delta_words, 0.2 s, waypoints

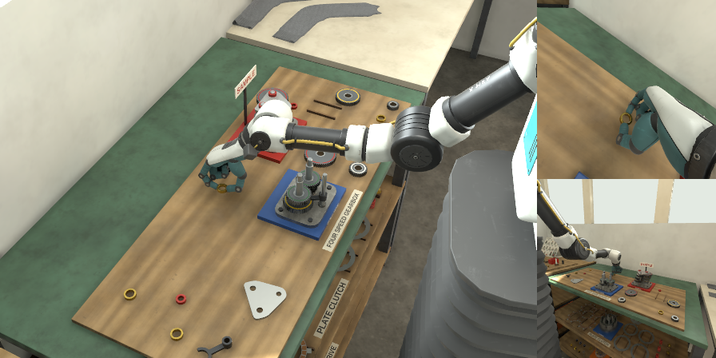R -100 1033 1005, -5 98 -20, -96 0 28, 11, tips 18 28 107, 18 63 108, 6 45 63, -10 43 56, -22 41 51. Camera 1074, 0 70 71, 100 -1 0

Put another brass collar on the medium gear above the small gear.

R right 27 up 37 away 2 tipaway 0 close 11t500506497i501491496m500500500r500500500l500500500
